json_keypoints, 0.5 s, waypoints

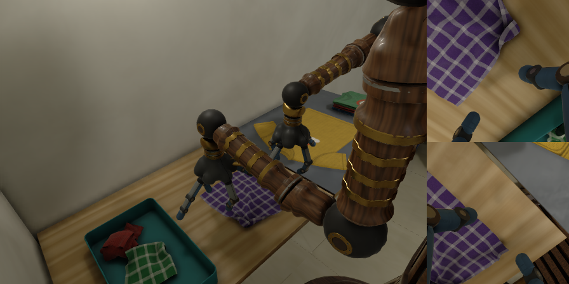R 446 -64 100, 0 0 -100, -100 2 0, 84, tips 0 -52 179, 146 0 157, 0 52 179, -146 0 157. L 487 242 107, 0 0 -100, -100 4 0, 85, tips 0 52 179, 146 0 157, 0 -53 179, -146 0 157. Base. Camera -43 625 778, 67 -48 -57, -63 -78 -8
{"right": {"points": [445.3, -63.9, 220.4, 497.7, -65.2, 100.5, 393.5, -63.4, 100.3], "thumb": [0.0, -51.9, 179.0], "index": [145.8, 0.0, 157.5], "middle": [0.3, 52.0, 178.6], "ring": [-146.1, 0.0, 157.4]}, "left": {"points": [487.5, 241.9, 227.1, 434.9, 243.7, 107.1, 539.9, 239.9, 107.1], "thumb": [0.0, 52.2, 179.1], "index": [146.2, 0.0, 157.1], "middle": [0.0, -52.5, 178.5], "ring": [-145.9, 0.0, 157.4]}, "base": [0.0, 0.0, 0.000]}

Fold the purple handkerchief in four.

{"right": {"points": [497.1, -12.3, 229.5, 548.5, -4.0, 109.5, 445.4, -21.0, 109.6], "thumb": [0.0, -52.3, 178.9], "index": [145.9, 0.0, 157.4], "middle": [0.3, 51.8, 178.5], "ring": [-145.8, 0.0, 157.7]}, "left": {"points": [499.9, 204.8, 229.5, 448.1, 198.8, 109.3, 552.7, 210.5, 109.7], "thumb": [0.0, 52.3, 178.7], "index": [146.1, 0.0, 157.2], "middle": [0.1, -53.4, 178.4], "ring": [-146.0, 0.0, 157.3]}, "base": [0.1, -0.2, 0.000]}
